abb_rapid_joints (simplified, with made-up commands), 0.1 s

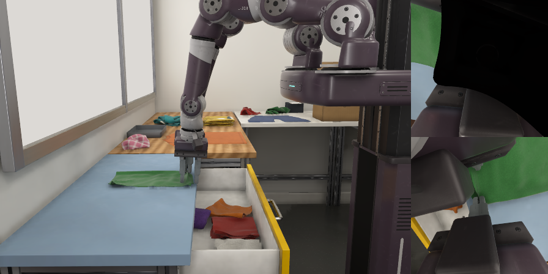R joints -8 41 63 58 51 18 -130, 444 -85 821, 8 25 -96, 100 -4 8, 2. L joints -27 73 -1 97 -164 -5 103, 434 -4 816, 7 -7 -100, -100 -5 -7, 32. Torso joints 812. Base. Camera 376 994 1136, 1 -98 -19, -100 -1 -1
T_ROB_R: MoveAbsJ [-7.7,40.7,63.2,57.9,51.2,17.6,-129.7], v10, fine, tool0;
T_ROB_R: g_MoveTo 2.1;
T_ROB_L: MoveAbsJ [-26.6,72.7,-0.7,97.3,-163.7,-5.3,103.0], v10, fine, tool0;
T_ROB_L: g_MoveTo 31.9;
Set_torso [812.2];
Set_base [0.0,0.0,0.0];

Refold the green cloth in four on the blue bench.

T_ROB_R: MoveAbsJ [-7.4,40.4,63.7,57.6,51.5,18.0,-130.5], v20, fine, tool0;
T_ROB_R: g_MoveTo 0.0;
T_ROB_L: MoveAbsJ [-26.6,72.8,-0.6,97.1,-163.4,-5.3,102.7], v20, fine, tool0;
Set_base [-0.1,-0.1,0.0];
